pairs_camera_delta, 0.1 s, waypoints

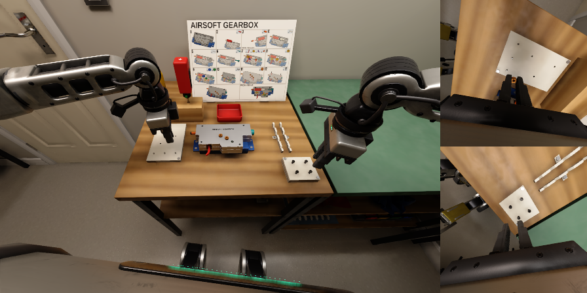R 252 34 400, 0 62 79, 37 -73 57, 18. L -155 -30 481, 0 61 79, -21 -77 60, 11. Base. Head 6 52. Camera 438, 0 -62 -79

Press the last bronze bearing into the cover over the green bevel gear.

R: position x=+0 y=-1 z=+0 rotation rx=-0.1 ry=+0.0 rz=-0.2 | L: position x=+84 y=-16 z=-27 rotation rx=-0.5 ry=+14.8 rz=+19.0 grip=-11 | base forward=+0 left=+0 turn_left=+0.0 | head pan=-0.6 tilt=+0.0
